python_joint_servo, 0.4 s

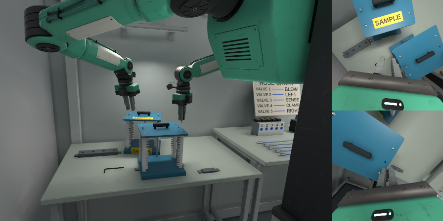R joints 79 12 -108 95 77 -72 -123, 499 36 260, 0 -1 -100, 51 -86 1, 9. L joints 71 51 -90 96 78 -62 -2, 624 259 295, 16 -20 -97, -75 -66 2, 20. Torso joints 894. Base. Camera -314 464 499, 90 -38 -22, -38 -92 3
right.servo_j([1.382, 0.203, -1.883, 1.661, 1.337, -1.253, -2.155])
right.gripper.move(0.009)
left.servo_j([1.248, 0.884, -1.573, 1.672, 1.361, -1.086, -0.035])
left.gripper.move(0.020)
torso.move(0.894)
base.move(0.000, 0.000, 0.000)

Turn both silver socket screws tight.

right.servo_j([1.365, 0.174, -1.882, 1.606, 1.335, -1.236, -2.220])
right.gripper.move(0.000)
left.servo_j([1.233, 0.870, -1.579, 1.746, 1.232, -1.161, 0.401])
